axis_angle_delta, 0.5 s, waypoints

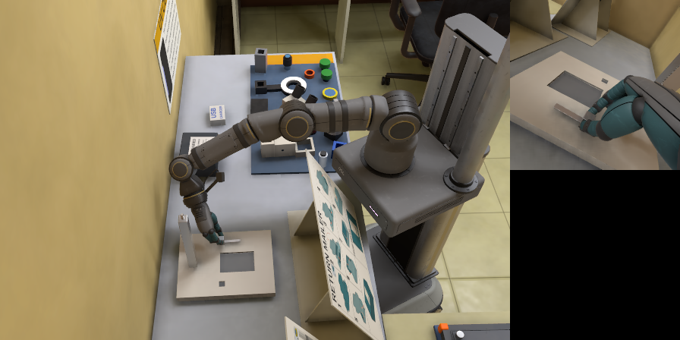R 561 -34 42, -34 23 -91, 44 89 5, 2, tips 13 30 104, 13 51 105, 6 38 53. Base. Camera 792 702 1225, -27 -59 -76, -89 45 -3

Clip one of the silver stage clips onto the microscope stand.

position: 0.0 0.0 -0.2; rotation: -0.96 -0.29 -0.01 5.1; gripper: 0.0; thumb: 0.1 1.4 -0.4; index: 0.2 -1.3 -0.5; middle: 0.0 0.0 0.0
base: 0.0 0.0 0.0
